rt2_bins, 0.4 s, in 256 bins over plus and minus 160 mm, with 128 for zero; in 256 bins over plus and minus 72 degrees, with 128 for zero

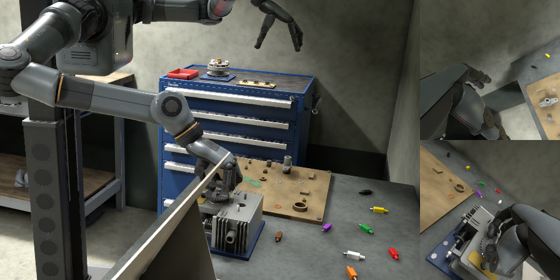R 476 -482 87, 5 2 -100, 99 -14 4, 3, tips 17 32 107, 25 60 109, 6 43 74, -13 40 66. L 606 -12 363, 0 0 -100, -100 0 0, 96, tips 17 13 122, 29 -106 123, 6 -107 125, -18 -107 121. Base. Camera 524 -1417 522, -7 95 -32, 99 9 4

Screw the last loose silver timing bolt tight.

0 128 128 128 127 127 156 248 128 128 128 128 128 128 128 128 128 128 128 129 128 128 128 128 128 128 0 128 128 128 128 128 128 128 128 128 128 128 128 128 128 128
